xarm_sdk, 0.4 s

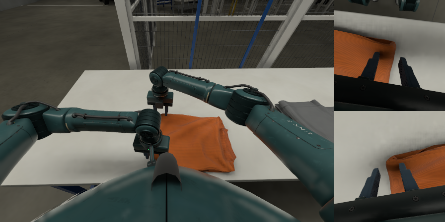R 530 28 855, 1 1 -100, -10 -100 -1, 40. L 309 48 856, 0 1 -100, 11 99 0, 40. Base. Head 0 48. Camera 108 0 1337, 67 0 -74, 0 -100 0
right.set_servo_cartesian([529.8, 28.2, 855.1, -179.5, -0.3, -5.6])
right.set_gripper_position(309)
left.set_servo_cartesian([308.8, 47.9, 856.4, 179.7, -0.2, 173.9])
left.set_gripper_position(307)
base.move(0.0, 0.0, 0.0)
head.move(-0.1, 48.1)

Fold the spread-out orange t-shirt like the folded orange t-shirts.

right.set_servo_cartesian([529.9, 27.8, 846.8, -179.5, -0.4, -5.6])
left.set_servo_cartesian([308.8, 46.9, 848.4, 179.8, -0.1, 174.0])
base.move(0.0, -0.2, 0.0)
head.move(-0.2, 48.1)
